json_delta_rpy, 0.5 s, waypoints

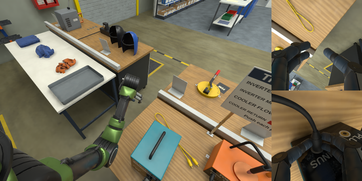R 212 -42 66, 43 33 -84, 36 79 50, 14, tips 0 -16 144, 12 16 146, -12 15 146. L 621 96 312, 23 -37 -90, 16 93 -34, 27, tips 0 23 146, 12 -21 146, -12 -22 147. Base. Camera 109 13 978, 66 11 -74, 17 -99 0

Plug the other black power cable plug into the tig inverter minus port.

{"right": {"position": {"x": -3.0, "y": 0.8, "z": -0.5}, "rotation": {"roll": -0.1, "pitch": -0.2, "yaw": -0.1}, "grip": 0.12, "thumb": {"thumb_x": 0.0, "thumb_y": -1.7, "thumb_z": 0.1}, "index": {"index_x": 0.0, "index_y": 1.7, "index_z": 0.1}, "middle": {"middle_x": 0.0, "middle_y": 1.9, "middle_z": 0.2}}, "left": {"position": {"x": 1.0, "y": -0.5, "z": -0.4}, "thumb": {"thumb_x": 0.0, "thumb_y": -0.1, "thumb_z": 0.0}, "index": {"index_x": 0.0, "index_y": -0.1, "index_z": -0.1}, "middle": {"middle_x": 0.0, "middle_y": 0.5, "middle_z": -0.8}}}
